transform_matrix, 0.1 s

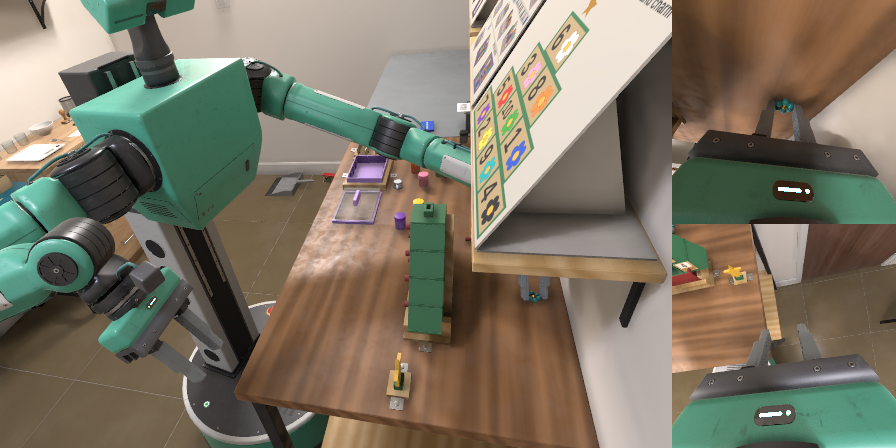R 413 -421 247, 50 9 -86, 18 -98 0, 40. L 815 50 17, 17 -38 -91, 93 38 1, 26. Base. Camera 781 -629 697, -41 69 -59, 90 41 -14
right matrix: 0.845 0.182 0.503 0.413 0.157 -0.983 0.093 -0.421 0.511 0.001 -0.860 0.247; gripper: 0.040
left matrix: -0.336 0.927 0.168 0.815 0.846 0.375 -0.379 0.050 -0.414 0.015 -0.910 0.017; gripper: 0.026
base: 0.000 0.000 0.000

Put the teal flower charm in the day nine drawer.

right matrix: 0.845 0.182 0.503 0.413 0.158 -0.983 0.092 -0.421 0.511 0.002 -0.860 0.247
left matrix: -0.337 0.926 0.170 0.816 0.845 0.377 -0.378 0.051 -0.415 0.017 -0.910 0.024; gripper: 0.000
